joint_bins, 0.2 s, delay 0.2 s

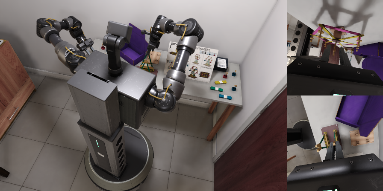R joints 120 -1 -120 89 -42 33 -97, 515 50 182, -7 25 -97, 96 27 0, 6. L joints 95 73 -116 88 -68 57 0, 385 432 77, -20 -80 -57, 97 -24 0, 28. Torso joints 561. Base. Camera -501 -404 1174, 54 25 -80, 47 -88 5

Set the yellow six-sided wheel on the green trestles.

125 128 127 128 129 125 127 0 122 129 131 134 136 124 136 66 128 128 128 128
